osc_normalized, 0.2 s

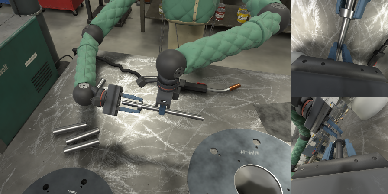R 989 -104 161, -1 100 -7, 80 -3 -60, 35. L 988 -13 162, 0 -7 -100, -100 -1 0, 17. Camera 1495 46 773, -66 -16 -73, -22 97 -1

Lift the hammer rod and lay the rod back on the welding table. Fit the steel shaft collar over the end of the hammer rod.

[0.000, 0.003, -0.002, 0.000, 0.001, -0.007, 0.54, 0.000, 0.000, 0.000, 0.000, 0.000, 0.000, 0.99]
